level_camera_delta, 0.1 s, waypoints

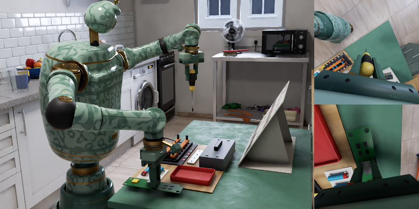R -22 534 1109, 0 100 0, -36 0 -93, 23. L 153 294 1712, -2 100 5, 92 -1 39, 29. Base. Camera 568, -1 24 97, 100 3 0

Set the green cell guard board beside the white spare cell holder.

R499510500500502500477 L500500500501500501490 B500500500
